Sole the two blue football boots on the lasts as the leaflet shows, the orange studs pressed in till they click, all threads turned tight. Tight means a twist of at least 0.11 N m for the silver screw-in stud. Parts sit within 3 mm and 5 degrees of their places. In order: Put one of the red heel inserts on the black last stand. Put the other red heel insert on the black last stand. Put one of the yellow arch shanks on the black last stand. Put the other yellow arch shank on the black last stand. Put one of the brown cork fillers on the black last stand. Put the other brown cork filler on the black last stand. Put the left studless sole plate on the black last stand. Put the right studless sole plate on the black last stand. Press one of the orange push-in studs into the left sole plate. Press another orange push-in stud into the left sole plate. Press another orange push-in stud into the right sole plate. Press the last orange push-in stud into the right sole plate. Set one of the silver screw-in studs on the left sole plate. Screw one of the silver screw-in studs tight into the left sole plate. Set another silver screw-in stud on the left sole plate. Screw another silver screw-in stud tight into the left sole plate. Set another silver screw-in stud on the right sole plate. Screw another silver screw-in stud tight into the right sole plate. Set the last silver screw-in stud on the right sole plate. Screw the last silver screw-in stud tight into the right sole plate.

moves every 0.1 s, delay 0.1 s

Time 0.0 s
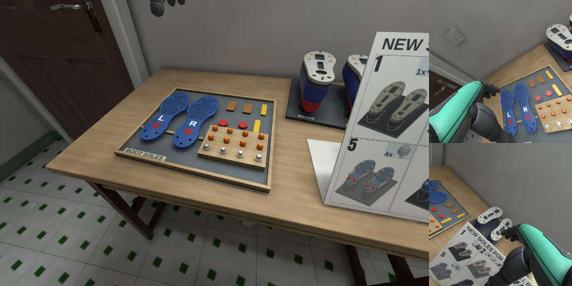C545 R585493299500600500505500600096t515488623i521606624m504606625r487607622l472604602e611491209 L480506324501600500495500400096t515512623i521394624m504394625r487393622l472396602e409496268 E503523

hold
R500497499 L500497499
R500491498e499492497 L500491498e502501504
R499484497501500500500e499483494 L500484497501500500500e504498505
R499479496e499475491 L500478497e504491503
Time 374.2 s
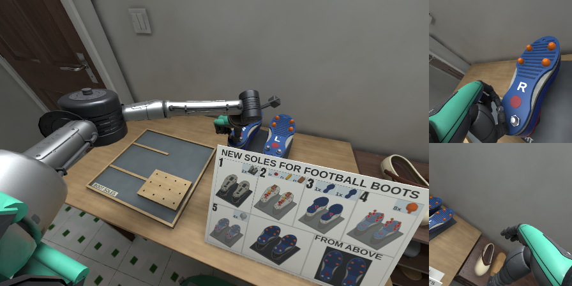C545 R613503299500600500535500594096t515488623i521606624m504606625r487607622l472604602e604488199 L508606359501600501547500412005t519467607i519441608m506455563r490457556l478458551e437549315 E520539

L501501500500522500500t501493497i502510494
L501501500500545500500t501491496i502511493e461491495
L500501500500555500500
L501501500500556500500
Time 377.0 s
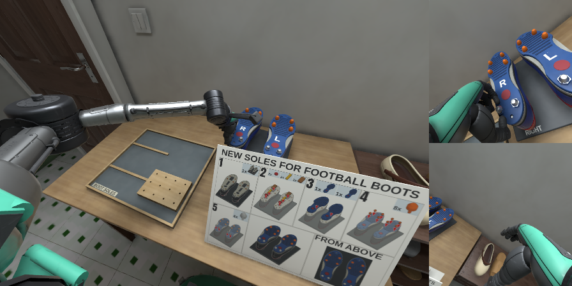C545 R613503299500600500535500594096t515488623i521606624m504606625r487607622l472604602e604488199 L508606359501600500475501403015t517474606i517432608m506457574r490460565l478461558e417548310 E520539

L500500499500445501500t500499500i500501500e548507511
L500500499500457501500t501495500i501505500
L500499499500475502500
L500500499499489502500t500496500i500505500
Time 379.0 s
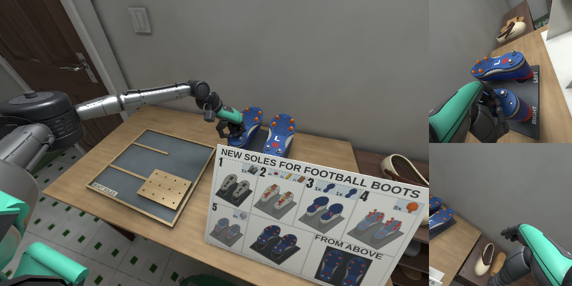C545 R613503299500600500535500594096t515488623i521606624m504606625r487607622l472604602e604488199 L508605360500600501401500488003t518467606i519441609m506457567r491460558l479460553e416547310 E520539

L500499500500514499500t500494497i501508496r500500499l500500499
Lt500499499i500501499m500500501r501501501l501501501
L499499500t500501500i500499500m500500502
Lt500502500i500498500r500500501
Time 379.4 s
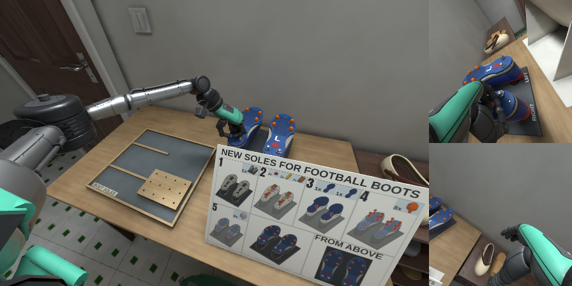C545 R613503299500600500535500594096t515488623i521606624m504606625r487607622l472604602e604488199 L508605360501600501400501506004t518467606i518440609m506457565r491460558l479460553e420549311 E520539

L500500500499493500500t500503501i500498500
L499500500499477501500t500503500i500498499
L499500500500463501500t499506500i499493499m500500502r500500502l500500502e481486494
L499499499500458500500t499504500m500500505r500501503
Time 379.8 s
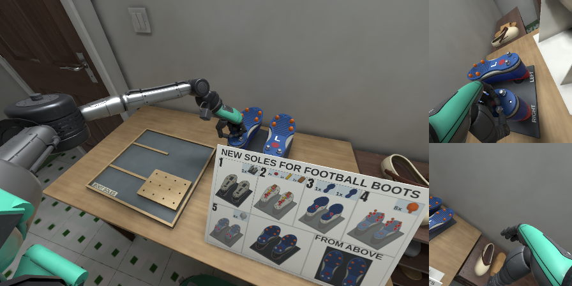C545 R613503299500600500535500594096t515488623i521606624m504606625r487607622l472604602e604488199 L508606360500600500401500484008t518470607i518437608m506457567r491460559l479460553e417548310 E520539

L500499498500459499500i499496500m500500506r500500502
L500500498500460500500m500500505r499500502l500500502
L500500499500458500500r499500502
L500499500501455500500
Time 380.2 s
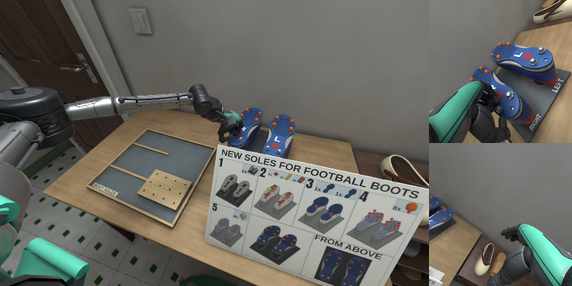C545 R613503299500600500535500594096t515488623i521606624m504606625r487607622l472604602e604489199 L508606360500600500428500431015t517474607i517432608m506457573r490460562l479460556e413544309 E520539

L500499500501451500500m500500501r500500502l500500502
L500500500500447500500r500500502
L501500499500445501500r500500502l500500502
L501500499500445501500t500499499i500501499r500500502l500501502e548508511
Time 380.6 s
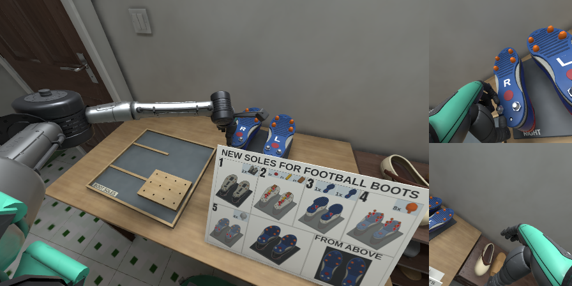C545 R613503299500600500535500594096t515488623i521606624m504606625r487607622l472604602e604489199 L508606360502600500493501400015t517474607i517432608m506457574r490460564l478460558e420547312 E520539

L500500499500456501500t501495500i501505500
L500500499500473502500
L499500499499487501500t500496500i500505500
Li500505500
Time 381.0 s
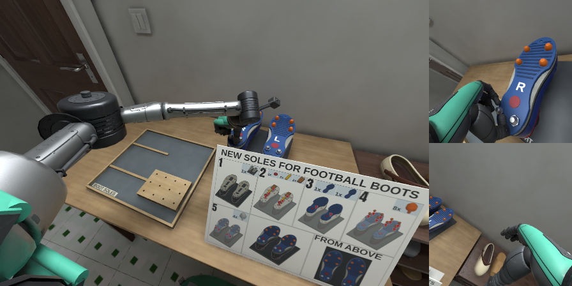C545 R613503299500600500535500594096t515488623i521606624m504606625r487607622l472604602e604488199 L508606359501600501546501411008t518470607i518436608m506457574r490460566l478461560e435550314 E520539

L499500499t500499500i501505500
Lt500498500i501505500
Lt500497500i500501500
L500501500500514501500t500499498i500503498
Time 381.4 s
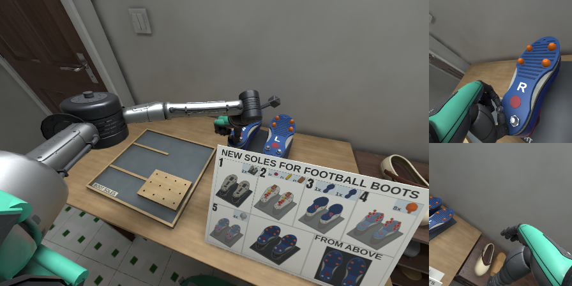C545 R613503299500600500535500594096t515488623i521606624m504606625r487607622l472604602e604488199 L508606359501600501547500412005t518468607i518441609m506457574r490460566l478461560e437550315 E520539

L500501500500537501500t501495497i501507496m500500498r500499498l501500498e469493497
L499501500500551500500t501492495i502511494m500500497r500500497
L500500500500555499500t501491496m500500497l501499497
L500500500500555499500t500490495i502512494m500500497r500500497e462491488
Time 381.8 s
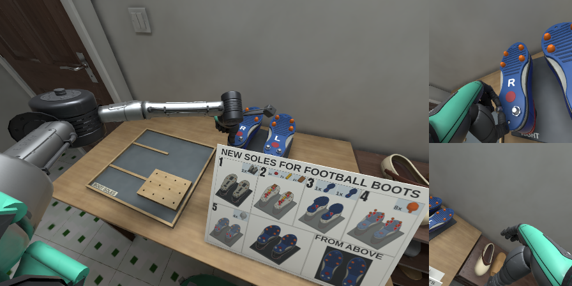C545 R613503299500600500535500594096t515488623i521606624m504606625r487607622l472604602e604488199 L508605359500600500494500400004t518467606i518441608m507457572r490460564l479461558e426547313 E520539

L500500499500554500500m500500497r500500497l501500497
L500500499500550500500m500500497r500500497l500500498e481489493
L500500499499545499500m500500497r500500497l500500498
L500500500500541499500m500500497r500499497l500500498
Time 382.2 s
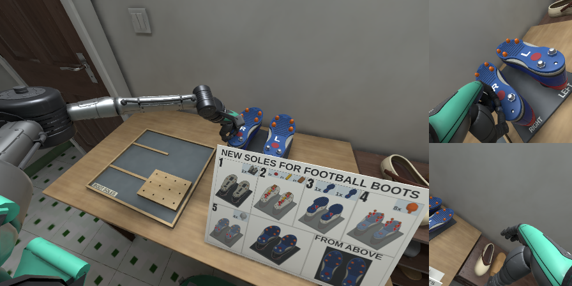C545 R613503299500600500535500594096t515488623i521606624m504606625r487607622l472604602e604488199 L508606360499600500427500432003t518467606i518440608m507457568r490460560l479460555e414544309 E520539

L500500500500540499500
L500500500500540500500m500500497r500499498l500499498
L500500500500539499500
L500500499500529499500
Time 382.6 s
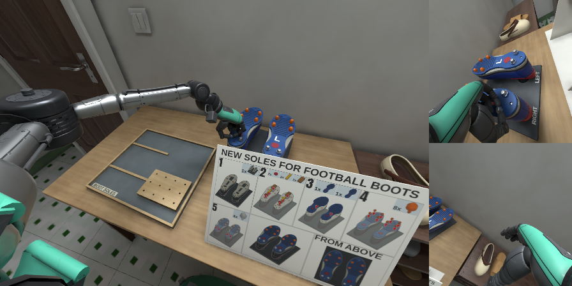C545 R613503299500600500535500594096t515488623i521606624m504606625r487607622l472604602e604488199 L508606360500600501401500484003t518467606i518441608m507457565r490459558l479460553e416545310 E520539

L500500499500517499500t501493496i502509495m500499499r500499499
Lt500498499i500503499m500499500r500499500
Lt500501500i500499500m500500501r500500501
Lt500502500r500501501
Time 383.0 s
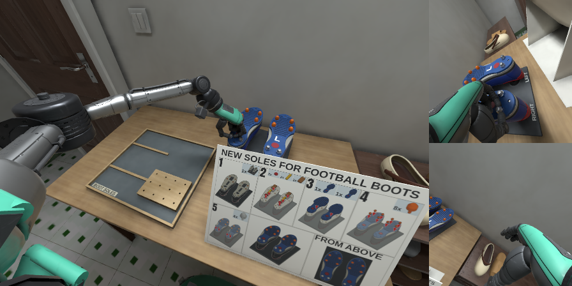C545 R613503299500600500535500594096t515488623i521606624m504606625r487607622l472604602e604488199 L508606360501600501400501506004t518467606i518440608m507456564r490458557l478459552e420548311 E520539

L499500500500498500500t500503501i500498500
L499500500500484500500t500503501i500498500
L499500500500468501500t500506501i499493499m500500502r500500501l500501501
L499499500500461500500t500504500i499493499m500500505r500501503l500500503
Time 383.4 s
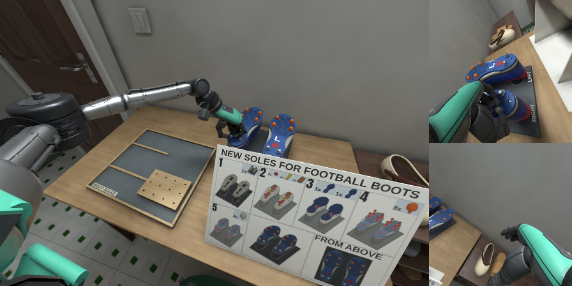C545 R613503299500600500535500594096t515488623i521606624m504606625r487607622l472604602e604488199 L508606360500600501401500490008t518470607i518438608m507456565r491459558l478459552e418548310 E520539

L500499499500460499500i499493499m500500506r500500506l500501503
L500499499500460499500i500498500m500500506e493503496
L500499499500459500500i500501500m500500504l500500502
L500500500500455500500m500500503r499500502l500500502
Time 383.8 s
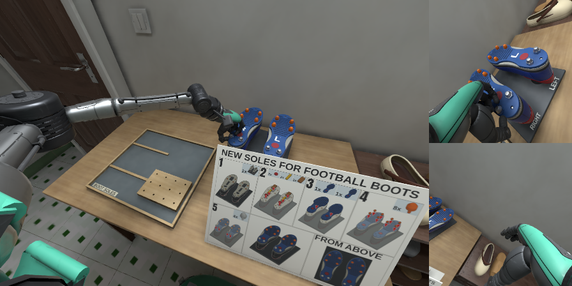C545 R613503299500600500535500594096t515488623i521606624m504606625r487607622l472604602e604489199 L508606360500600500423500436015t518474607i517431607m507457572r491460564l478460555e413546309 E520539

L501499500500451500500r499500502
L501499500500448500500l500500502
L500500500500445501500r500500501
L500500500500444501500e545508512
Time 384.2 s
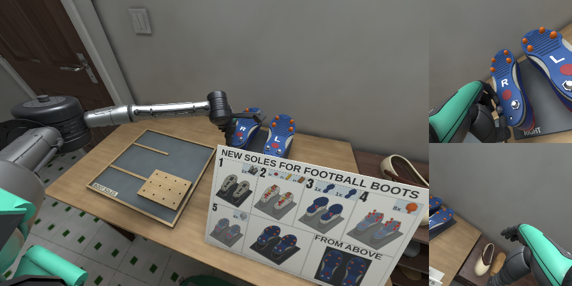C545 R613503299500600500535500594096t515488623i521606624m504606625r487607622l472604602e604489199 L508606360502600500485500401014t518474607i517432607m507457574r490460566l478460558e419549311 E520539

L500500499500450501500t500496499i501503500l501501502
L500499498500466502500t500495499i501504500
L500500498500483502500i501504501
L499500499499494501500i500504500
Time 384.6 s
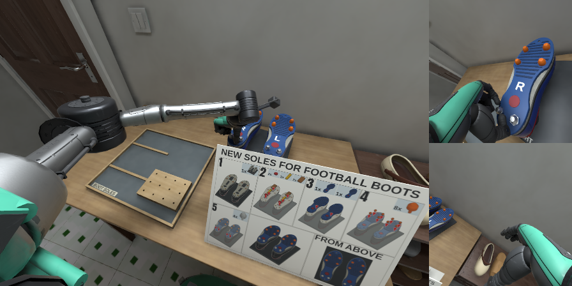C545 R613503299500600500535500594096t515488623i521606624m504606625r487607622l472604602e604488199 L508605359501600501544500410009t518470606i518435607m507457574r490460566l479461560e434552314 E520539

Li500505500
Lt500499500i500505500
L500500500500506501500t500498500i501505500
L500500500500526500500i500501500
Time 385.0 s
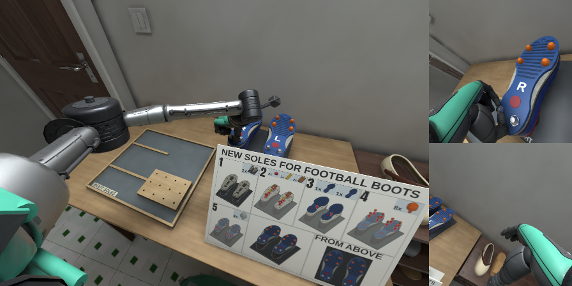C545 R613503299500600500535500594096t515488623i521606624m504606625r487607622l472604602e604488199 L508606359501600500546500411005t518469606i518440608m507457574r490460566l479461560e436552314 E520539

L500500500500546500500t500497499i501504498m500500499r500500499l500500499e460491494
L500500500500554500500t501493496i501508495m500500497r500500497l500500497
L500500500500555500500t501490495i502510494l501500497
L500500500500556499500m500500497r500500497e466491489
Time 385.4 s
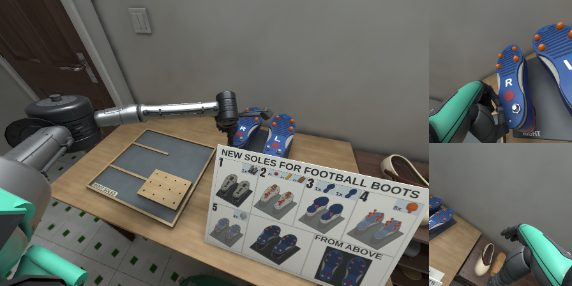C545 R613503299500600500535500594096t515488623i521606624m504606625r487607622l472604602e604488199 L508606360500600500482500402004t518467606i518440608m507457572r490460564l479461558e423550312 E520539

L500500499499554499500t501490495i502512494m500500497r500500497l501499497e476486492
L500500499500549499500m500500497
L500500500500544499500m500500497r500500497
L500500500500541499500m500500497r500499497l500500498
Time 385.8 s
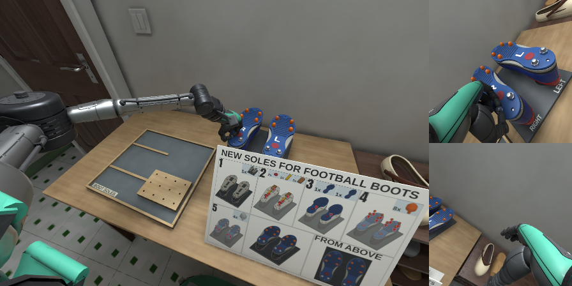C545 R613503299500600500535500594096t515488623i521606624m504606625r487607622l472604602e604489199 L508606360500600500419500441003t518467606i518440608m507457568r490460561l479460555e413546309 E520539

L500500500500540499500
L500500500500540499500m500500497r500499497l500500498
L500500499500531499500
L500500499500519500500t500491496i502510495
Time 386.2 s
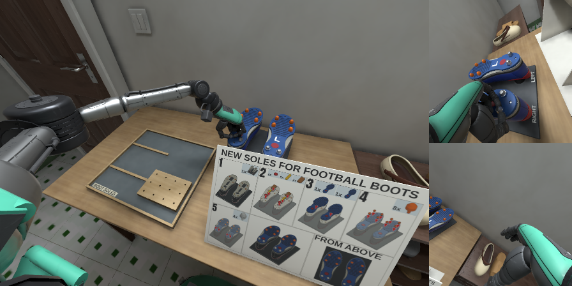C545 R613503299500600500535500594096t515488623i521606624m504606625r487607622l472604602e604489199 L508606360500600501400501495003t518467606i518441608m507457565r490459558l479460553e417549310 E520539

L500500499499509500500t500496498i501504498m500500501r500500501
Lt500501500i500499500l500500501
L499500500500500500500
L500500500500499500500t501503501i500498500
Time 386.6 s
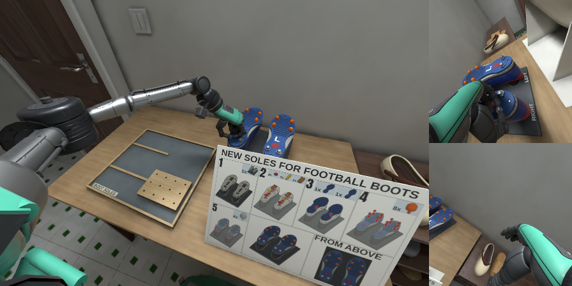C545 R613503299500600500535500594096t515488623i521606624m504606625r487607622l472604602e604489199 L508606360501600500400501507004t518467606i518440608m507457565r490459558l479460553e420550311 E520539

L500500500500485500500t501503501i500498500e490493498
L499500500500468500500t500505500i499495500m500500501
L498499500500459500500t499505500i499494499m500500504r500501504l500500503
L499499499500458500500t499503499m500500506
